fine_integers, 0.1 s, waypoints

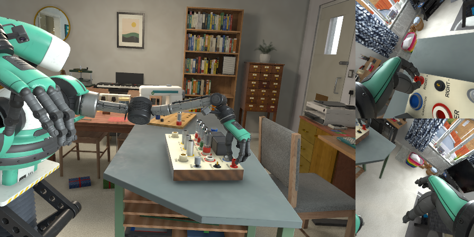R 343 -328 286, 1 0 -100, 100 0 1, 96, tips 15 -12 123, 21 106 124, 4 106 125, -13 107 122, -28 104 102. L 733 169 78, -1 -1 -100, -82 57 0, 13, tips 16 -31 125, 24 -60 126, 7 -59 125, -9 -40 59, -22 -40 53. Base. Camera 643 -729 433, -13 96 -24, 99 15 5
34332,-32814,28555,22163,22178,51,9600,1496,-1203,12306,2111,10565,12424,395,10633,12532,-1254,10668,12163,-2815,10436,10223,73322,16889,7761,14542,-27719,42,1334,1635,-3081,12475,2417,-5952,12564,652,-5879,12469,-910,-4037,5883,-2163,-3979,5341,0,0,0

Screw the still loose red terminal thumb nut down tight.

34343,-32787,28588,22215,22224,-13,9600,1492,-1200,12307,2112,10562,12425,393,10631,12533,-1256,10666,12164,-2816,10434,10224,73316,16927,7710,15855,-26992,55,1823,1540,-2881,12377,2419,-6203,12565,655,-6091,12470,-934,-4044,5838,-2088,-4041,5299,58,7,1
